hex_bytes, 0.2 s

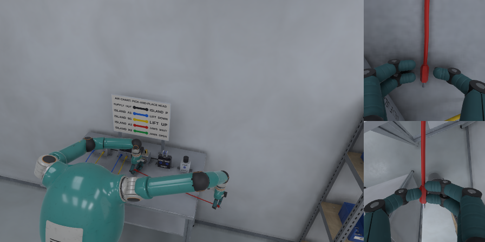R 305 1239 1075, 0 100 -1, 47 1 88, 5, tips 0 -13 130, 12 9 132, -12 9 131. L -220 1256 1357, 0 100 0, -48 0 -88, 27, tips 0 22 129, 12 -21 131, -12 -21 130. Base. Camera 1258, 4 52 85, 100 -8 0

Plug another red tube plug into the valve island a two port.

800800800800800800FFF8008008008008008008008008007F17EC80C800800800D718007AF800800841801800843802800800800
